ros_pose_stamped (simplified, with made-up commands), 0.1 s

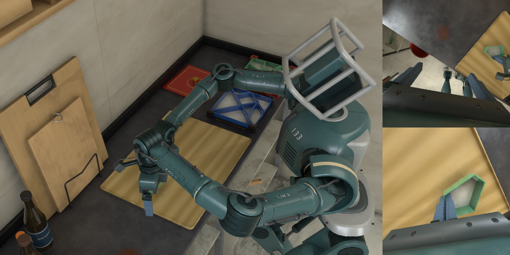R 555 -39 45, 7 6 -100, 73 68 9, 2. L 523 246 271, 0 0 -100, 0 -100 0, 110. Base. Camera 311 1091 1301, 9 -74 -66, -99 -12 0
right_pose: {position: {x: 0.5549, y: -0.0393, z: 0.0446}, orientation: {x: 0.400, y: 0.915, z: 0.043, w: 0.020}}
right_gripper: {position: 0.0023}
left_pose: {position: {x: 0.5227, y: 0.2462, z: 0.2710}, orientation: {x: 1.000, y: 0.000, z: 0.000, w: 0.000}}
left_gripper: {position: 0.1100}
base: {forward: 0.0000, left: 0.0000, turn_left: 0.000}

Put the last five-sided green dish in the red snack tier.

right_pose: {position: {x: 0.5447, y: -0.0555, z: 0.0756}, orientation: {x: 0.436, y: 0.899, z: 0.042, w: 0.021}}
right_gripper: {position: 0.0003}
left_pose: {position: {x: 0.5225, y: 0.2462, z: 0.2712}, orientation: {x: 1.000, y: 0.000, z: 0.000, w: 0.000}}
